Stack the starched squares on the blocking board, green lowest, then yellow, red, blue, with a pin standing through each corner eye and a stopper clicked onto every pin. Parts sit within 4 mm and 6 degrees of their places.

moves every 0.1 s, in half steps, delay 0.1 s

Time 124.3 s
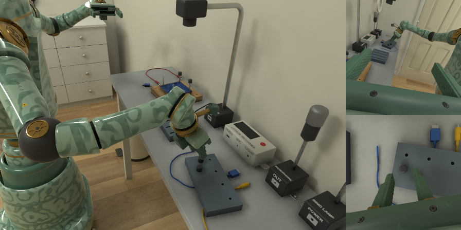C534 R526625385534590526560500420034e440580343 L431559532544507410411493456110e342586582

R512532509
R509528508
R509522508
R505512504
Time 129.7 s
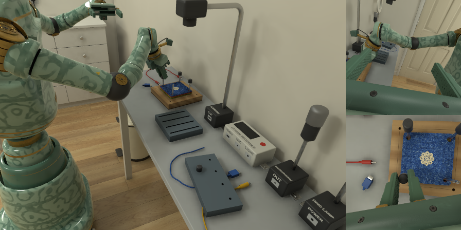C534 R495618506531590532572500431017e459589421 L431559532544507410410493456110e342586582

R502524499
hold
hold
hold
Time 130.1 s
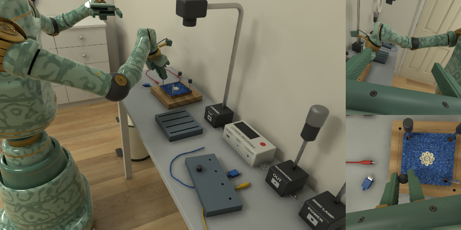C534 R495618506531589533572500431017e459590421 L431559532544507410410493456110e342586582

R500512497
R500504497497500502517
R502502499
hold
hold
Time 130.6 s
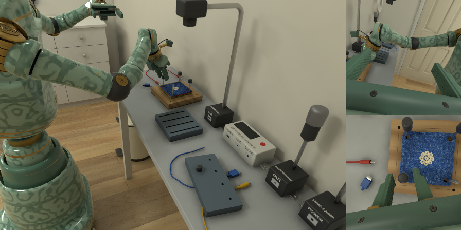C534 R495619505530590532572500431034e459590421 L431559533544507410411493456110e342586582

R496494498
R493478491
R491462482
R496466465500506500500
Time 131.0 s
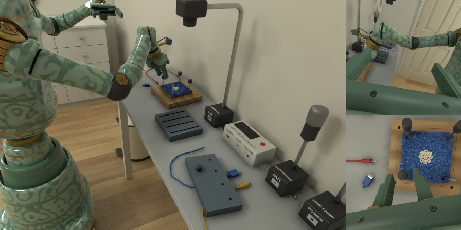C534 R494615504530590532572500431034e460589420 L431559533544507410411493456110e342586582

R505478448501514502500
R518494425501520502500e507512444
R524504408501522502500e503516429
R527508398501522502500e503514419
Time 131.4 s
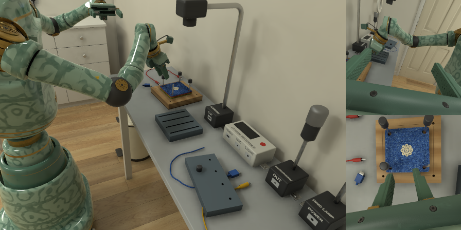C534 R496612491534590529564501423034e462589412 L431559533544507410410493456110e342586582

R526510394498522501500e499508417
R526512394498522501500e496506417
R524510395500522500500e492502418
R524510395498522501500e487500419
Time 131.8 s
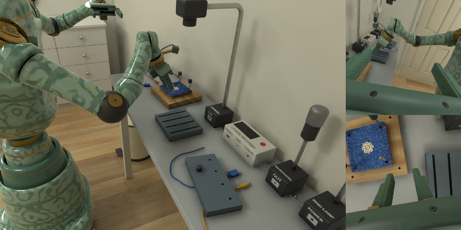C534 R502614468537590524551502414034e462591393 L431559532544507410411493456110e342586582

R524508395498522501500
R523510393498522501500
R523508393500522500500
R523508396500520500500
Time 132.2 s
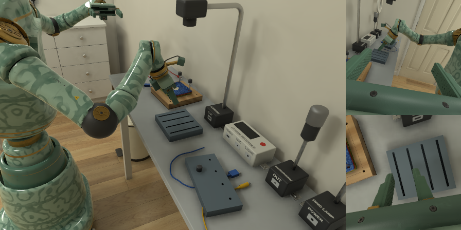C534 R507616445540590517535502406034e458591375 L431559532544507410411493456110e342586582

R523506396498520501500
R522506394498522501500e470484435
R522506394500522500500e468484439
R523504393500522500500
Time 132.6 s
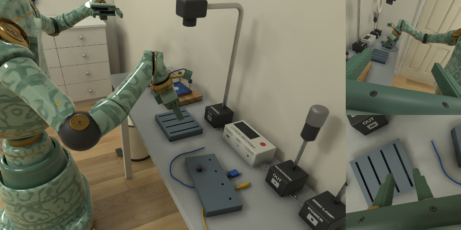C534 R513617422542590510520502402034e452587359 L431559532544507410411493456110e342586582

R523504393497522500500
R523506396497522500500
R523508396500524500500
R523510399500526500500
